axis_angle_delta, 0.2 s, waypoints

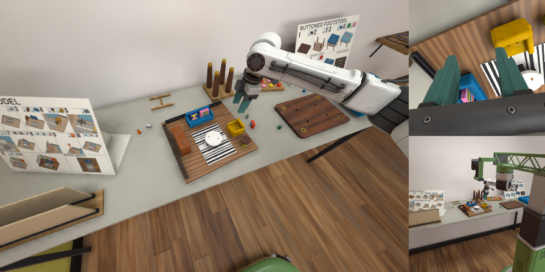R 863 -115 125, 2 15 -99, -99 10 0, 47. Base. Head -20 57. Camera 508 171 559, 51 -18 -84, -34 -94 0

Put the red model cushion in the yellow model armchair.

position: -2.0 -4.0 -2.5; rotation: -0.67 0.10 -0.73 7.5
base: 0.0 0.0 0.0
